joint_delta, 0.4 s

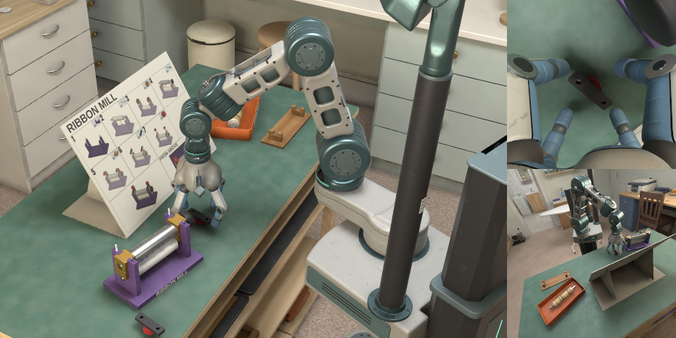R joints -4 -45 13 121 0 46 40, 437 255 35, 0 0 -100, 99 15 0, 80, tips 0 -49 157, 50 0 158, 0 50 158, -50 0 158. Torso joints 509. Base. Camera -579 1028 1090, 59 -55 -59, -67 -74 2

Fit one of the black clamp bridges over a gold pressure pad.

R500500507504500489500469t500513498i484500497m500484497r516500497
